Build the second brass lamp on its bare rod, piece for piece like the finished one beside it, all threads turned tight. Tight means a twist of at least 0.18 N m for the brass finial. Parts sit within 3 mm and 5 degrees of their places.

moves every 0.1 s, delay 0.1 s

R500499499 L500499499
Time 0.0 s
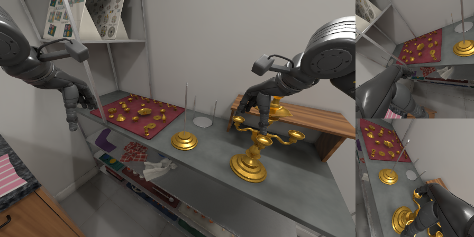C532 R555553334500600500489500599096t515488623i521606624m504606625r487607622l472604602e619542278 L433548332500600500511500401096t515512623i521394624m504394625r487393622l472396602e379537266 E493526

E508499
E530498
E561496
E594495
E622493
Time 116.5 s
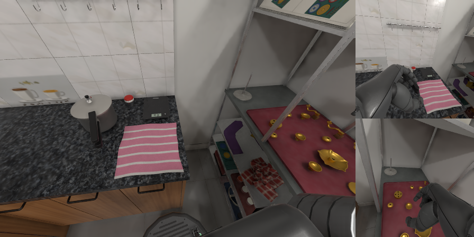C546 R648574320471593523553495585028t515517625i515577626m506544574r490540566l479539560e626568224 L400551278564572528520520404040t515480624i521426625m504426625r488425622l473423609e379546168 E482545

R546504507502520502500
R544506508501520502500
R539509511501519502500
R531513515502519501500
R524518519502520501500e503502512
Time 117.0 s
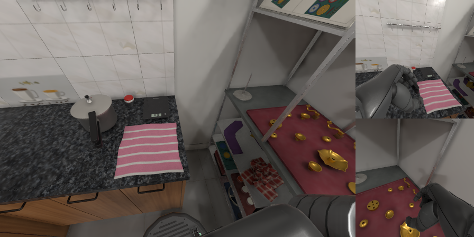C546 R670579325477591535579496561028t515517625i515577626m506544574r490540566l479539560e628566228 L400551278564572528520520404040t515480624i521426625m504426625r488425622l473423609e379546168 E482545

R515523524501520502500
R508527527501520502500
R500532531502520502500
R495535535502520501500
R493536540501518501500
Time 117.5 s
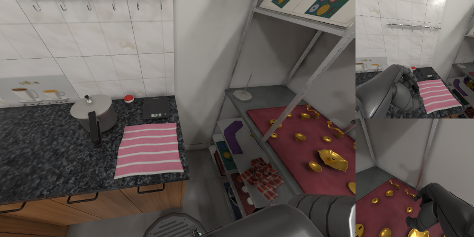C546 R675595339488589544596499528028t515517625i515577626m506544574r490540566l479539560e630565238 L400551278564572528520520404040t515480624i521426625m504426625r488425622l473423609e379546168 E482545

R493534542501515501500
R493530543501511501500e502496541
R494525541501507501500
R495516532501504501500
R496510522500502500500
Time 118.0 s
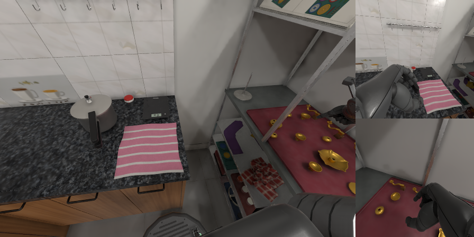C546 R673610360494588547599500511028t515517625i515577626m506544574r490540566l479539560e631562258 L400551278564572528520520404040t515480624i521426625m504426625r488425622l473423609e379546167 E482545

R496510522
R496513529
R495517539
R494519547
R494519546
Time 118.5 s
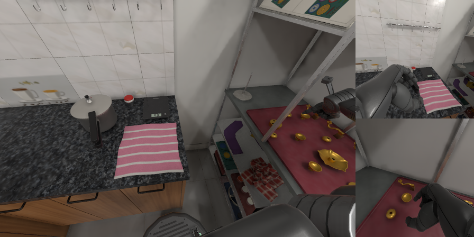C546 R671618377495588547599501511028t515517625i515577626m506544574r490540566l479539560e627555279 L400551278564572528520520404040t515480624i521426625m504426625r488425622l473423609e379546167 E482545

R494518539e475501551
R495513526
R496507515
R499501507
hold
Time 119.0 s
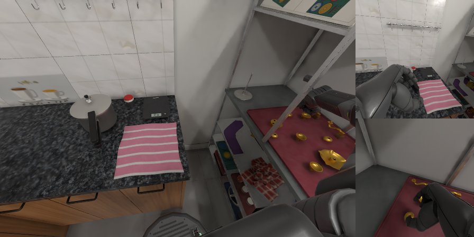C546 R670624389495588547599500511028t515517625i515577626m506544574r490540566l479539560e618556295 L400550277564572528520520404040t515480624i521426625m504426625r488425622l473423609e379546167 E482545

R499499500
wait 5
R498499501
hold
hold
hold
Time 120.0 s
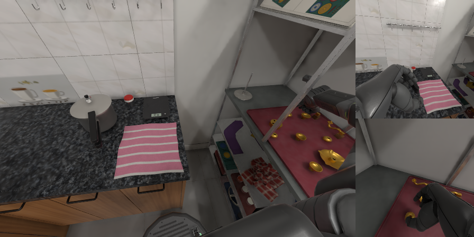C546 R669624389495588547599500510028t515517625i515577626m506544574r490540566l479539560e618556295 L400550277564572528520520404040t515480624i521426625m504426625r488425622l473423609e379546167 E482545

R497505500
R495512500
R494520500
R494524500
R496523500
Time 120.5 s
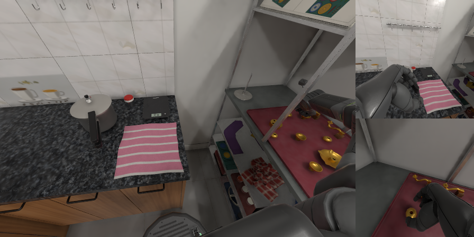C546 R668632389495588547599500511028t515517625i515577626m506544574r490540566l479539560e617559297 L400550277564572528520520404040t515480624i521426625m504426625r488425622l473423609e379546167 E482545

R498518500
R499510501
R499503501
hold
Rt500504500i500496500
R499499500t500507500i500494500
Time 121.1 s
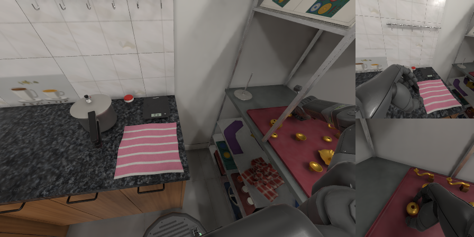C546 R667637389495588547599500511028t515517625i515576626m506544574r490540566l479539560e615561299 L400550277564572528520520404040t515480624i521426625m504426625r488425622l473423609e379546167 E482545

Ri500494500
Rt500505500i500494500
Rt500505500i500494500
Rt500501500i500499500
Rt500504499i501495499m500500499r500500499
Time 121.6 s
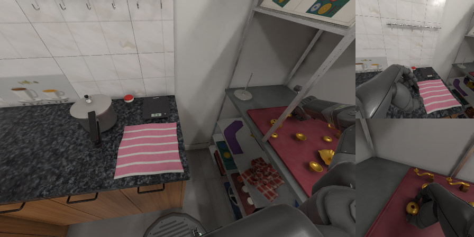C546 R667637389495588547599500510018t515523625i515570626m506544574r490540566l479539560e615561299 L400550277564572528520520404040t515480624i521426625m504426625r488425622l473423609e379546167 E482545

Rt500508498i501491498m500500497r500500497l500501498
Rt500512497i501487497l501500497
Ri501488497m500500497r500500497l501501497
Rt501512497i502487497m500500497r500500497l501501498
Ri502487497m500500497r500500497l500500498
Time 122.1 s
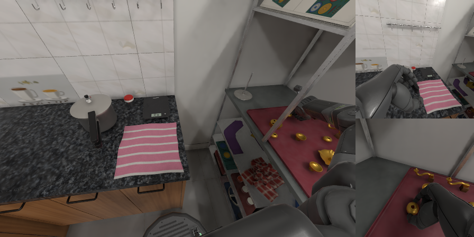C546 R667637389495588547599500510017t515525624i515568626m507544570r490540562l479540556e615561299 L400550277564572528520520404040t515480624i521426625m504426625r488425622l473423609e379546167 E482545

Rm500500497r500500497l500500498
hold
Rm500500497r500501497l500501498
hold
R498499501m500500497r500501498l500501498
hold
Rm500501498r500501498l500501498
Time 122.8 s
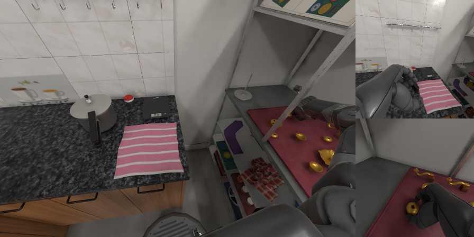C546 R667637389495588547599500510017t515525624i515568626m507544564r490541557l478541552e615561299 L400550277564572528520520404040t515480624i521426625m504426625r488425622l473423609e379546167 E482545

hold
hold
R499493501m500500499r499502499
R499486501
R500478500
R500471499
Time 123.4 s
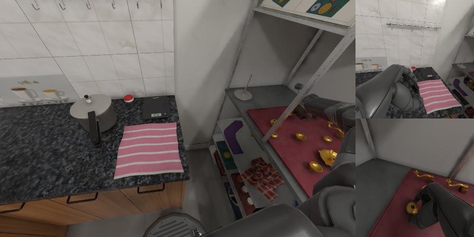C546 R667632389495588547599500511017t515525624i515568626m507545563r490543555l478542551e617559297 L400550277564572528520520404040t515480624i521426625m504426625r488425622l473423609e379546166 E482545

R499463498
R499458494
R501463482
R503472470
R504479459
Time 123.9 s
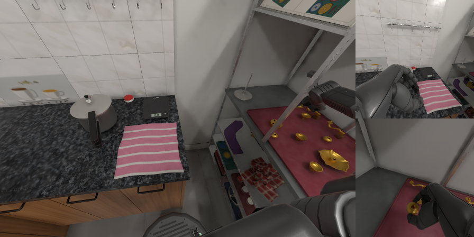C546 R668614382495588546599500510017t515525624i515568626m507545563r490543555l478542551e626554282 L400550277564572528520520404040t515480624i521426625m504426625r488425622l473423609e379546167 E482545

R504483452
R505484448500499501500
R505483448500498501500
R505479450500496500500
R505476452500492500500
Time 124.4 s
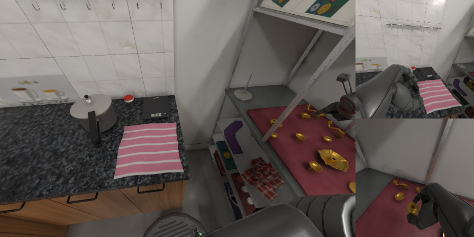C546 R671605356494588547599500513017t515525624i515568626m507545563r490543555l478542551e632559253 L400550277564572528520520404040t515480624i521426625m504426625r488425622l473423609e379546167 E482545

R505471454499488501500
R505467458499485501500
R504464463500483500500e494504463
R502464467500481500500e494505471
R498467472500480500500t502512498
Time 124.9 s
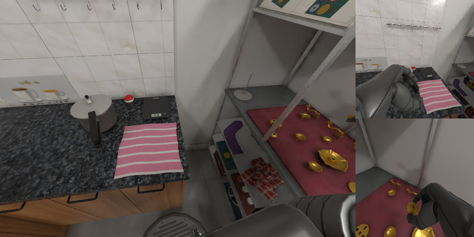C546 R673588334481588543592500539017t515524624i515568626m507545563r490543555l478542551e630562232 L400551278564572528520520404040t515480624i521426625m504426625r488425622l473423609e379546168 E482545

R492471475500480500500
R484475480500480500500
R477480484500481500500
R469485489500481500500
R462489492499480500500
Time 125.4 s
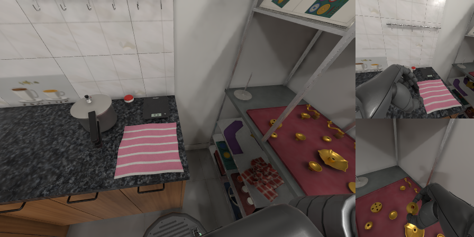C546 R663576323468588534573500569017t516524625i515568626m507545563r490543555l478542551e628563225 L400550278564572528520520404040t515480624i521426625m504426625r488425622l473423609e378546168 E482545

R457492495499480500500e497507494
R453494497500480501500e497509495
R451495498500481501500e498507497
R451496498500481501500e498508498
R452495498500481500500
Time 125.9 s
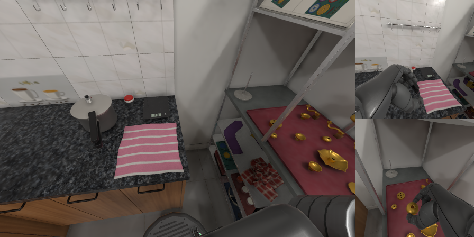C546 R639573320458588521544500590017t516524625i515568626m507545563r490543555l478542551e626566223 L400551278564572528520520404040t515480624i521426625m504426625r488425622l473423609e379546168 E482545

R451495498499480500500
R451495498499480500500
R451495498500480501500
R451495498500481501500e502504509
R451496498499481501500e503504511
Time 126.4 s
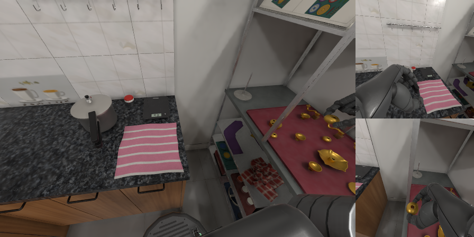C546 R613571318454588504510500600017t516524625i515568626m507545563r490543555l478542551e627568225 L400551278564572528520520404040t515480624i521426625m504426625r488425622l473423609e379546168 E482545

R451496498499480500500e504501513
R452496498500481500500e504498514
R455495498500482501500e504499515
R460496499500484501500e504499515
R471497500500489500500e503498512
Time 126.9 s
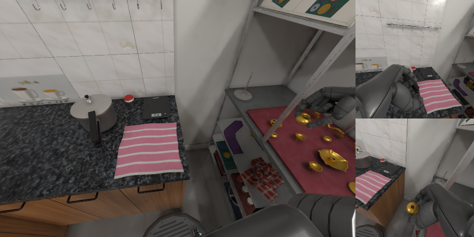C546 R589569316455588489476500597017t516524625i515568626m507545563r490543555l478542551e629567233 L400550278564572528520520404040t515480624i521426625m504426625r488425622l473423609e379546168 E482545

R481498500500493500500
R491498500
hold
hold
hold
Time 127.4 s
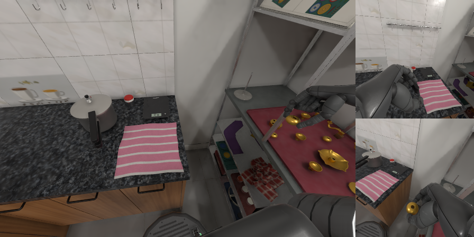C546 R584568315455588486470500596017t516524625i515568626m507545563r490543555l478542551e630566235 L400550278564572528520520404040t515480624i521426625m504426625r488425622l473423609e379546167 E482545

hold
hold
R500500502
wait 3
B500500499
B500500494
B500500486
R500499501 B500500478
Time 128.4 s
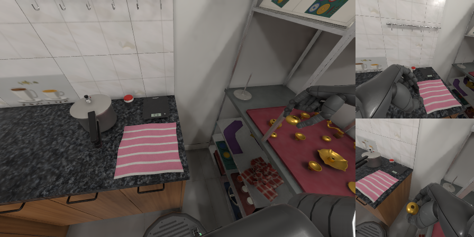C546 R584569315455588486471500596017t516524625i515568626m507545563r490543555l478542551e630566234 L400550278564572528520520404040t515480624i521426625m504426625r488425622l473423609e378546168 E482545

B500500471
B500500464
B500500457
B500501450
B501501444
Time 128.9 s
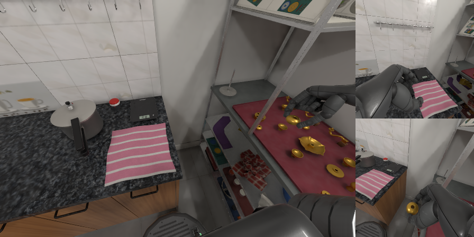C546 R584569315455588486471500596017t516524625i515568626m507545563r490543555l478542551e630566232 L400550278564572528520520404040t515480624i521426625m504426625r488425622l473423609e377546170 E482545

B501500439
B500500434
B500500430
B501501426
B501501423
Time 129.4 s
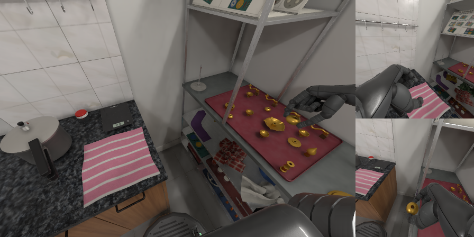C546 R584569315455588486471500596017t516524625i515568626m507545563r490543555l478542551e630566231 L400550278564572528520520404040t515480624i521426625m504426625r488425622l473423609e377546171 E482545

B500500421
B500500419
B500501416
B501501417
B501500416
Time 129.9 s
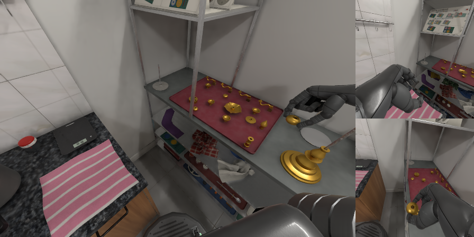C546 R584569315455588486471500596017t516524625i515568626m507545563r490543555l478542551e630566231 L400550278564572528520520404040t515480624i521426625m504426625r488425622l473423609e377546171 E482545

B500500417
B500501419
B501501423
B501500424
B500500427
